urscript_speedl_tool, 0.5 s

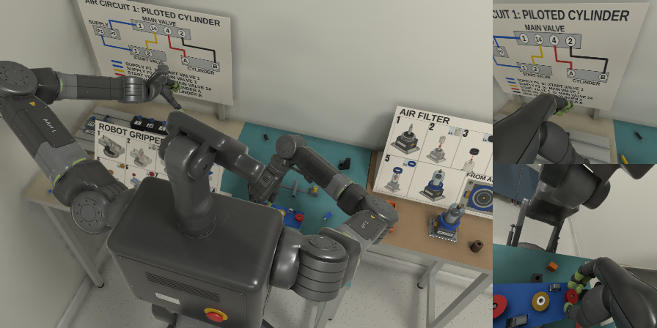R 57 1076 713, 0 100 0, -77 0 -63, 22, tips 15 28 124, 24 65 125, 6 64 125, -10 40 66, -22 39 59. L -211 888 996, 57 81 13, 22 0 -98, 96, tips 15 12 123, 21 -106 124, 4 -106 125, -13 -107 122, -28 -104 102. Base. Camera 1159, 0 77 64, 100 0 0

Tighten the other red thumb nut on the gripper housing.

speedl(in_tool([-0.001, 0.000, 0.000, 0.00, 0.00, 0.00]), a=5) # right
rq_move(251) # right
set_thumb([0.007, 0.047, -0.015]) # right
set_index([-0.003, -0.026, -0.007]) # right
set_middle([-0.002, -0.023, -0.008]) # right
set_ring([0.000, 0.001, -0.006]) # right
set_little([0.001, 0.000, -0.005]) # right
speedl(in_tool([0.000, 0.000, 0.000, 0.00, 0.00, 0.00]), a=5) # left
rq_move(0) # left
set_thumb([0.000, 0.000, 0.000]) # left
set_index([0.000, 0.000, 0.000]) # left
set_middle([0.000, 0.000, 0.000]) # left
set_ring([0.000, 0.000, 0.000]) # left
set_little([0.000, 0.000, 0.000]) # left
set_base([0.000, 0.000, 0.000])
